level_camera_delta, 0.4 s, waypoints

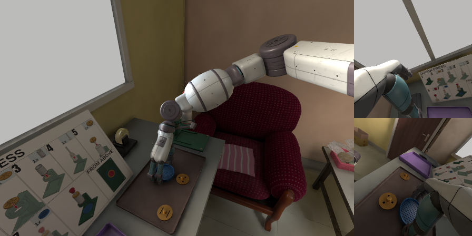R -60 559 475, 0 100 0, -46 0 -89, 79, tips 21 7 154, 34 106 155, 9 106 155. L -277 80 94, 0 100 0, 99 0 -14, 119, tips 22 14 152, 30 -130 154, 6 -130 154. Camera 584, -1 53 85, 100 1 0

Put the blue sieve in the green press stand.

R500494500500500500485t500511500i500493500m500493500 L500500500
